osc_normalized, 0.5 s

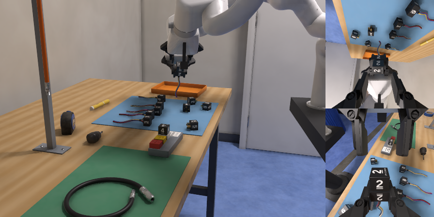R 663 -73 168, -15 78 -60, 98 20 2, 29. L 652 -7 230, 15 -70 -69, 98 18 3, 48. Camera 538 1186 415, 14 -94 -30, -99 -15 0

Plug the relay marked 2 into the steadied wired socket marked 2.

[0.032, -0.118, -0.109, -0.226, -0.267, 0.403, 1.00, 0.054, 0.651, -0.026, 0.380, -0.005, -0.202, -0.08]
